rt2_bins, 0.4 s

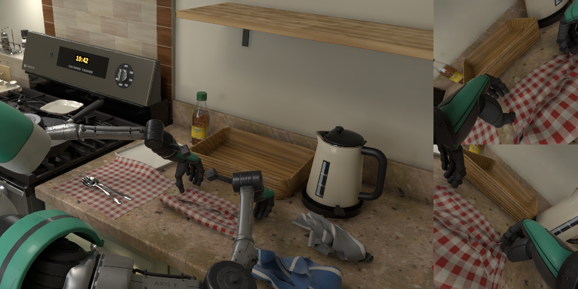R 667 -265 928, 12 8 -99, 98 17 14, 0, tips 17 46 121, 22 58 125, 4 54 124, -12 52 122, -28 54 109. L 670 -55 948, 3 -6 -100, -98 18 -4, 46, tips 15 -16 124, 21 -77 125, 4 -78 125, -13 -78 121, -28 -81 109. Base. Camera -308 -752 1638, 77 48 -42, 54 -84 4

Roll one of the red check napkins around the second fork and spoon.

0 128 128 128 128 128 128 255 128 128 128 128 128 128 128 128 128 128 128 128 128 128 128 128 127 115 128 128 128 131 128 128 128 128 128 128 128 128 128 128 128 128 128 128 128 128 128 128
